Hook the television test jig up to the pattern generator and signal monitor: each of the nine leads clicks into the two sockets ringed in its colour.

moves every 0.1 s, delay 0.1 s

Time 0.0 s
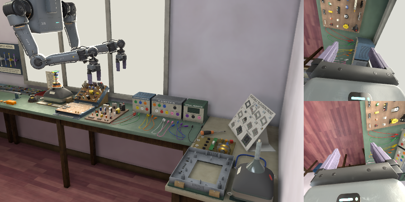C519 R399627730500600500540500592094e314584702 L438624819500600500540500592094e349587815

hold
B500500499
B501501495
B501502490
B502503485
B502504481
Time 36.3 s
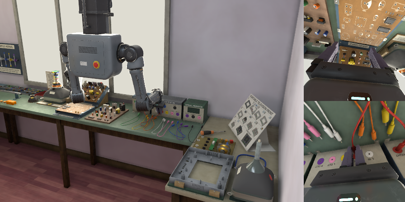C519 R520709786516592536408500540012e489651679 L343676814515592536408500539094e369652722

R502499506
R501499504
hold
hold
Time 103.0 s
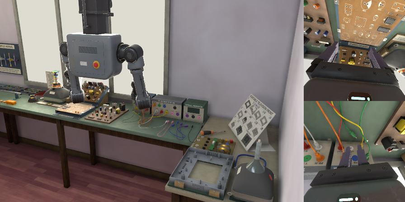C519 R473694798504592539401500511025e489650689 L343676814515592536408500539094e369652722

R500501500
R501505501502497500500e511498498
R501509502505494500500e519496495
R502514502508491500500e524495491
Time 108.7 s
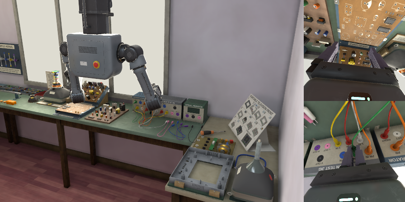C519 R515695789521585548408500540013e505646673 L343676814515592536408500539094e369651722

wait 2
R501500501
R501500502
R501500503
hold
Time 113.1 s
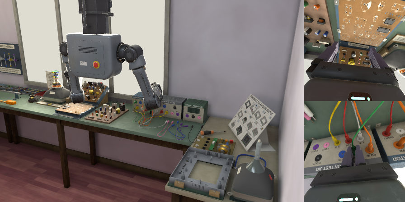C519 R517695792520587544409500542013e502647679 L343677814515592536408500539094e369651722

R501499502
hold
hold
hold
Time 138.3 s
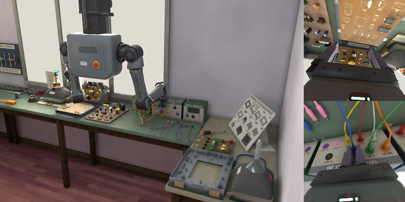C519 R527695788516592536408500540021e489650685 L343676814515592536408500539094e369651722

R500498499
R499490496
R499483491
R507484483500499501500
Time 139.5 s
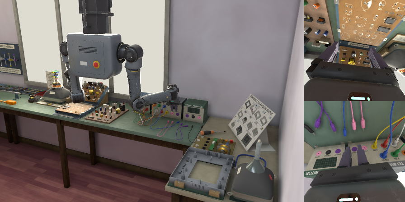C519 R549695762513592537406500533021e477651689 L343676814516592536408500539094e369651722

R509518490
R504509497
hold
R499500500
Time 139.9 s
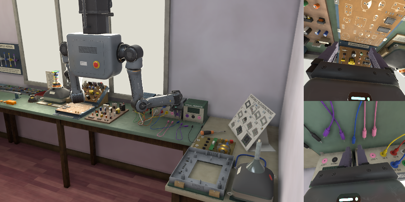C519 R554703757513592537406500534021e482652682 L343676814515592536408500539094e369651722

hold
R500500500
hold
R501501501500502500500
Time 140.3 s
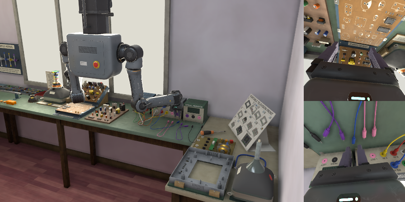C519 R554703757513592537406500534021e482652682 L343676814515592536408500539094e369651722

R501503503500506500500
R502505504500510500500
R502506505501512500500
R503507505501513500500
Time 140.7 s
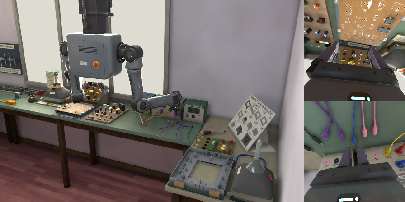C519 R554705758517592535410500544021e482652680 L343676814515592536408500539094e369651722

R503508505500513500500
R502514504500509500500
R501523502500504499500
R500526501
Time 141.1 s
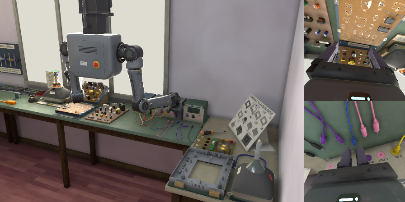C519 R556710760522592532418500557021e484651676 L343676814515592536408500539094e369651722

R500520500
R500512501
R500505500
hold
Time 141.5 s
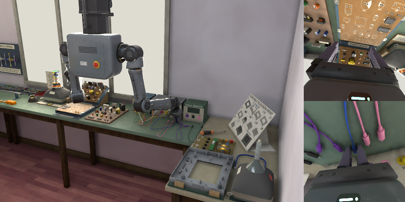C519 R556718760523592532418500558021e487651675 L343676814515592536408500539094e369651722

hold
R500500500500500500479
hold
hold
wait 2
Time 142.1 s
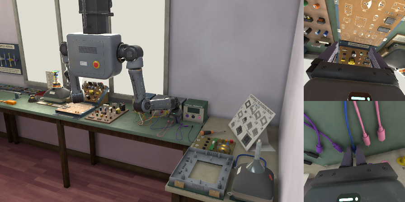C519 R556718760523592532418500558013e487651675 L343676814515592536408500539094e369651722

hold
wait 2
R500488500
R500474500500499500500
R500462500500498501500
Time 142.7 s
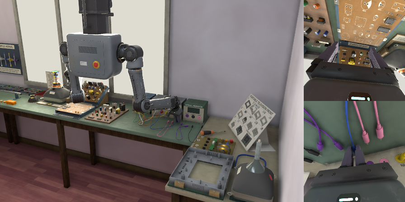C519 R555714760523592532418500557012e487651675 L343676814515592536408500539094e369651722

R499455501500498501500
R497456502500498500500
R492463504
R479475510499498500500
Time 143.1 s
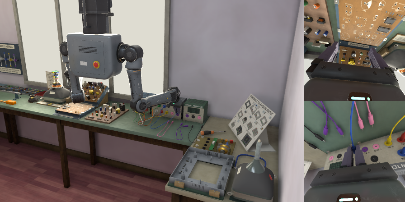C519 R554696761522592533416500555012e481652681 L343676814515592536408500539094e369651722

R466487517499497500500
R458495521500497500500
R454499523500497500500
R453501524501497500500
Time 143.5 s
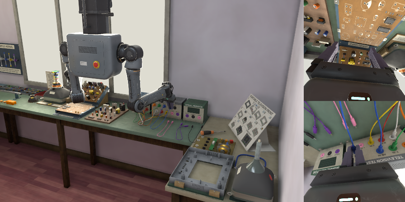C519 R539690768521592533414501552012e476652680 L343676814515592536408500539094e369651722

R453501524501497501500
R452501524500497501500
R452501524500497500500
R453500523
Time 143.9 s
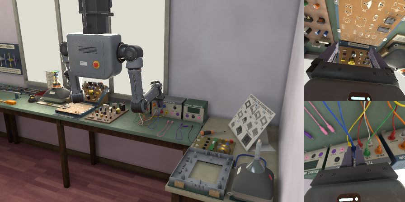C519 R517691778519592534412500548012e482651674 L343676814515592536408500539094e369651722

R453500523500497501500
R452501524500497501500
R451501524501497500500
R453500523500497500500
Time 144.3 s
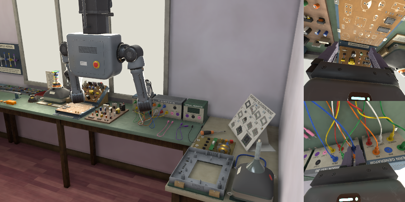C519 R496691788518592535411500545012e491650678 L343676814515592536408500539094e369651722

R454500522500497501500
R457501522500497501500
R464502520500497500500
R478506518
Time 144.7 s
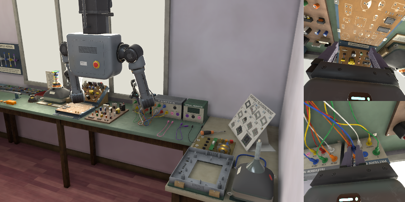C519 R476692798516592536409500541012e494649690 L343676814515592536408500539094e369651722

R491510517
R499508514
R504504512
R505502510
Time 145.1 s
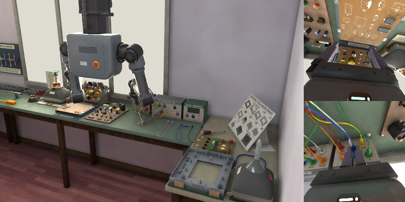C519 R473695805516592536408500540012e493648699 L343676814515592536408500539094e369651722

R504501509
R504500508
R503499507501500500500
R502499504
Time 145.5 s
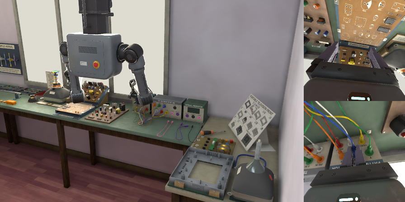C519 R475695808516592536408500540012e492647702 L343676814515592536408500539094e369651722

hold
hold
hold
R502498505
R503497508501500499500
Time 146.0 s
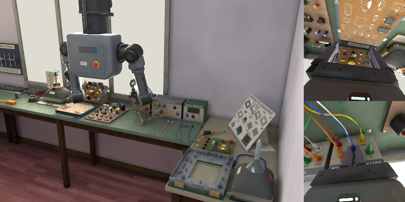C519 R475695809516592536408500540012e491647702 L343676814515592536408500539094e369651722

R504496511502500499500
R506494513504500499500
R506493513
R506493515504500499500
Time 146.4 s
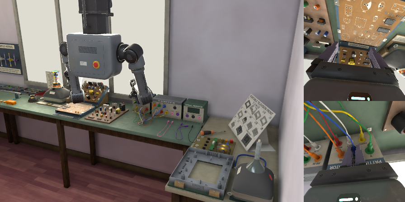C519 R476695810516592536408501540012e491646704 L343677813515592536408500539094e369651722

R507492516
R508492517
hold
R506493515
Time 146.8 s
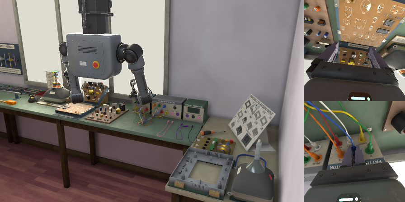C519 R476695810516592535408501540012e491646705 L342677813515592535408500539094e369651722

R503496507503500500500
R500500500501500501500
R499500498500500500500
hold
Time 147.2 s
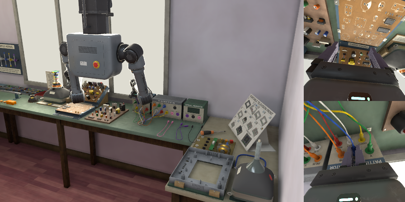C519 R476695810515592536408500540012e491647703 L343676814515592536408500539094e369651722

hold
R499500499500500500510
R499500499500500500509
hold
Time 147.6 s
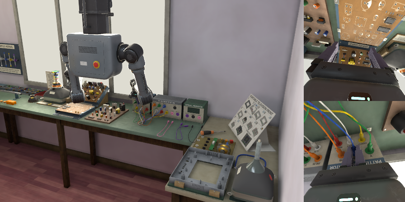C519 R476695810516592536408500540012e491647703 L343676814515592536408500539094e369651722

hold
R500499498
R499491495
R500483491
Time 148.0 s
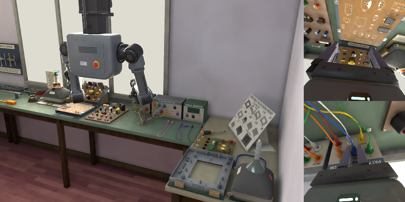C519 R475695810516592536408500540021e491647703 L343676814515592536408500539094e369651722

R510483484500503500500
R523489477499506500500
R534495471499507500500
R541499468500509500500
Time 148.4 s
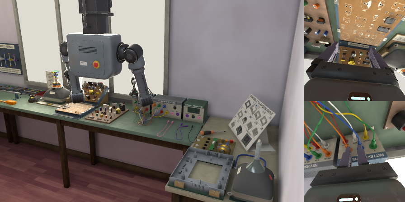C519 R480689803517592535410500544021e492648697 L343676814515592536408500539094e369651722

R544501466500510500500
R544502466500509500500
R544502467500509500500
R544501467500510500500
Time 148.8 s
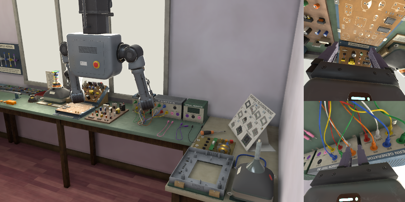C519 R499689789521592532417500556021e494649681 L343676814516592536408500539094e369651722

R544501467500510499500
R544501467500510499500
R544501466500510500500
R544501466500509500500
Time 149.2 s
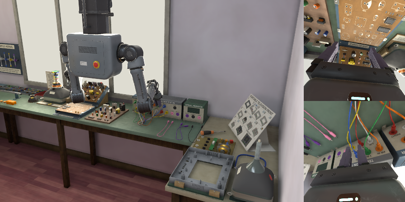C519 R519689774526592529426500568021e491650670 L343676814516592536408500539094e369651722

R544502467500509499500
R544501467500510499500
R544501467500510500500
R543502467500510500500e492502504
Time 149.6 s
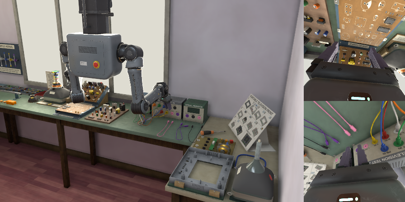C519 R539690759530592525437500578021e482650665 L343676814515592536408500539094e369651722

R542505468499509499500
R540509469499508499500
R533519475500505500500
R526528480
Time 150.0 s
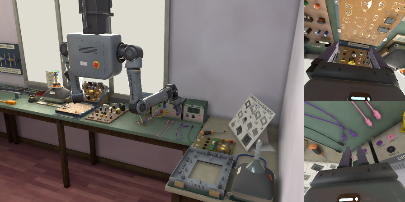C519 R558692745534592520448500585021e480651668 L343676814516592536408500539094e369652722

R518525486
R511517491
R505509496
hold
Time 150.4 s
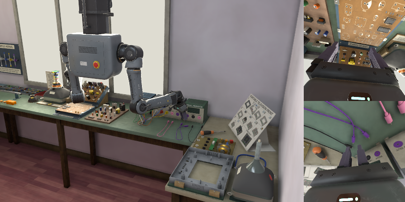C519 R567702739534592520449500586021e481651668 L343676814515592536408500539094e369652722

hold
hold
R502502502500504500500
R503504503500508500500
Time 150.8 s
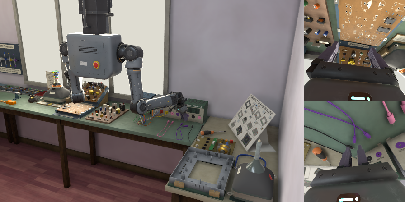C519 R567703739534592520450500587021e482651668 L343676814515592536408500539094e369652722

R504505503500511500500
R504506502500512500500
R504509503500511500500
R503514503500510500500
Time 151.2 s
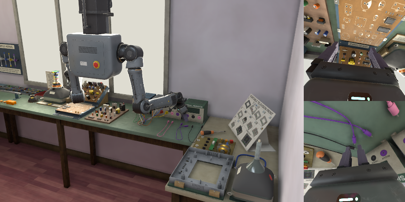C519 R569706740537592514465500594021e486650667 L343676814515592536408500539094e369652722

R502520502500506500500
R501524501
R500521500
R500515500
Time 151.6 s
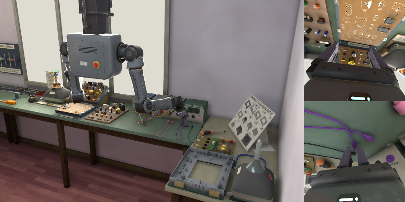C519 R570715741537592511472500596021e490650668 L343676814515592536408500539094e369652722

R500508500
hold
hold
R500500500500500500479
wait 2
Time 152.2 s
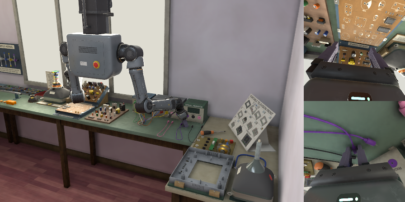C519 R570718741537592511472500596021e490650668 L343676814515592536408500539094e369652722

hold
hold
hold
R500490500500496500500
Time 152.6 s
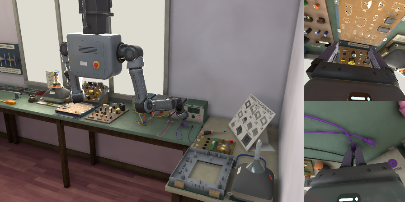C519 R570718741537592511472500596013e490650668 L343676814515592536408500539094e369652722

R499479501500493500500
R498474503500491500500
R496474506500489500500
R493480509500488500500
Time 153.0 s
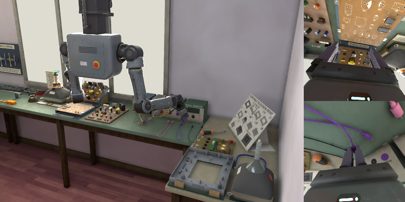C519 R569709742536592515461500592013e488650667 L343676814515592536408500539094e369652722

R492489512500487500500
R490495514500485500500
R488497516500484500500
R486499518500484500500
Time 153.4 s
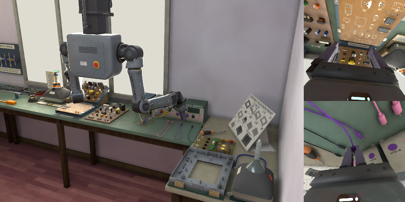C519 R565704747532592522442500582012e485651670 L343676814515592536408500539094e369652722

R484501521500483500500
R484501522500483500500
R484501521500483501500
R484501520501483501500
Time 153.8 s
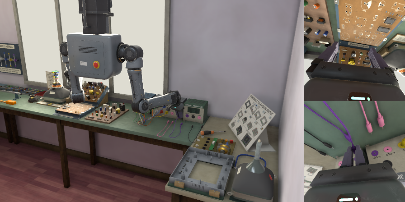C519 R558704756525592530423501564012e484651673 L343676814515592536408500539094e369652722

R485501519501483500500e503500509
R488501516500485500500
R492502514500488500500
R496507516500493500500
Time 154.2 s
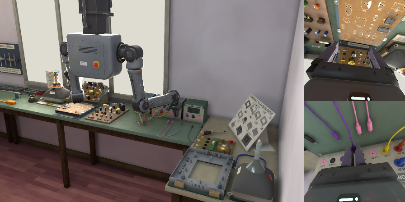C519 R552705764517592535410500544012e485651678 L343676814515592536408500539094e369652722

R500510518
R503508515
R504503511500500500500
R504501509
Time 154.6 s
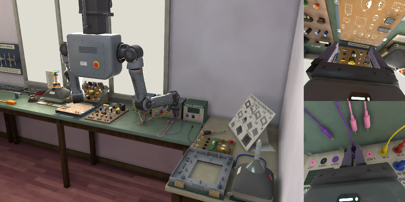C519 R552708771516592536408500540012e489651681 L343676814515592536408500539094e369652722

R504500508
R504499508
R503499506
R501500504501500500500
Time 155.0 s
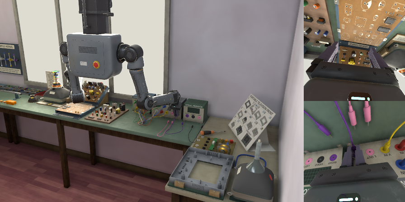C519 R553708774516592536408500540012e492650684 L343676814515592536408500539094e369652722

hold
R500499501
hold
hold
R502499504
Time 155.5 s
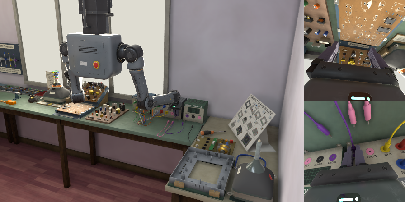C519 R554709775516592536408500540012e492650685 L343676814515592536408500539094e369652722

R503498508501500499500
R505496510502500499500
R505495512503500499500
R506494513
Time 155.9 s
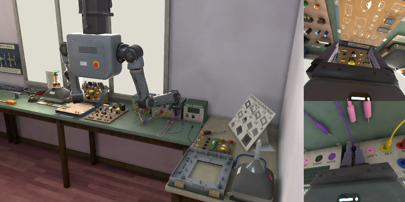C519 R554709776516592536408500540012e493650686 L343677814515592536408500539094e369652722

R506493514504500498500
R507493515
R508493516
R507493515
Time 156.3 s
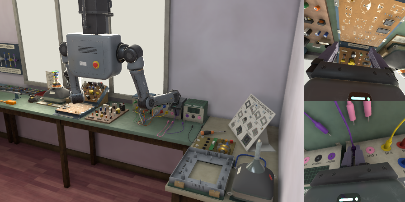C519 R554709776516592536408500540012e494649687 L342677813515592535408500539094e369652722

R506494513503500498500
R503497506501500499500
R500500499500500500500
R499501498
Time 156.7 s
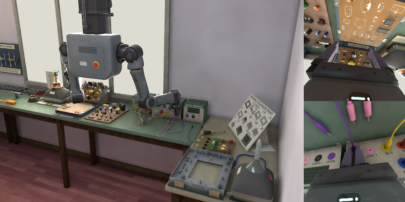C519 R554709776516592536408500540012e494649687 L343677813515592535408500539094e369652722

R499501498
hold
R499501498499500501500
hold
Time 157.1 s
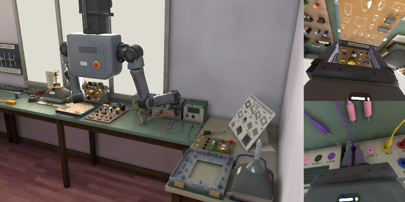C519 R554709776516592536408500540012e493650686 L343676814515592536408500539094e369652722

hold
R499501498499500500510
R499501498499500500509
hold
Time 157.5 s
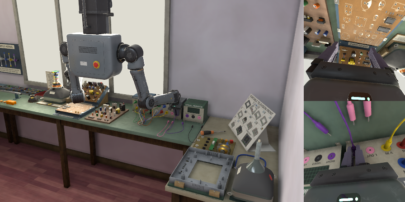C519 R554709776516592536408500540012e493650686 L343676814515592536408500539094e369652722

hold
hold
hold
R500498499
